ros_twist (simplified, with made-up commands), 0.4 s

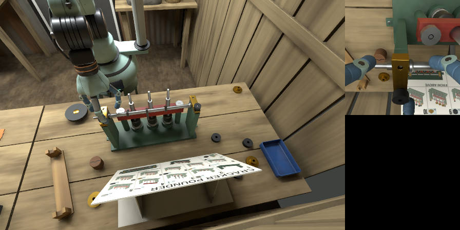R 384 41 214, 24 0 -97, 48 87 12, 79, tips 0 -48 146, 41 24 147, -35 32 146. Base. Camera 754 191 685, -55 14 -82, 19 98 4

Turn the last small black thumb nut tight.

twist: {linear: {x: -0.067, y: -0.018, z: -0.005}, angular: {x: 0.00, y: 0.00, z: 0.00}}
gripper: {position: 0.082}
thumb: {thumb_x: 0.000, thumb_y: 0.000, thumb_z: 0.000}
index: {index_x: 0.000, index_y: 0.000, index_z: 0.000}
middle: {middle_x: -0.007, middle_y: -0.005, middle_z: -0.002}
cmd_vel: {linear: {x: 0.000, y: -0.001}, angular: {z: -0.002}}
